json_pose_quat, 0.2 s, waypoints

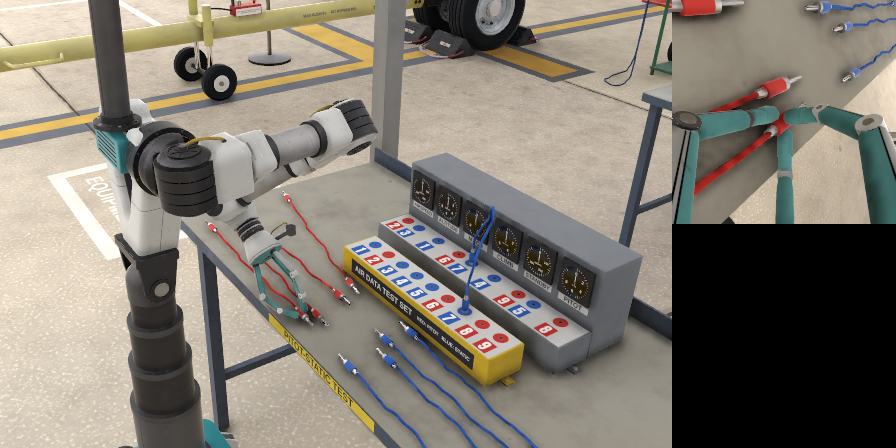R 295 -140 24, 15 -77 -62, -79 -47 39, 10, tips 0 -12 199, 6 3 198, -13 9 199. Base. Camera -407 -1311 1020, 49 72 -49, 83 -56 1
{"arm": {"position": [0.295, -0.140, 0.024], "rotation": [0.355, 0.819, -0.374, 0.253], "gripper": 0.010, "thumb": [0.000, -0.012, 0.199], "index": [0.006, 0.003, 0.198], "middle": [-0.013, 0.009, 0.199]}, "base": [0.000, 0.000, 0.000]}

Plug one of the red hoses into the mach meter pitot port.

{"arm": {"position": [0.316, -0.144, 0.094], "rotation": [0.349, 0.814, -0.386, 0.259], "gripper": 0.000, "thumb": [0.000, -0.009, 0.197], "index": [0.005, 0.004, 0.198], "middle": [-0.006, 0.003, 0.196]}}
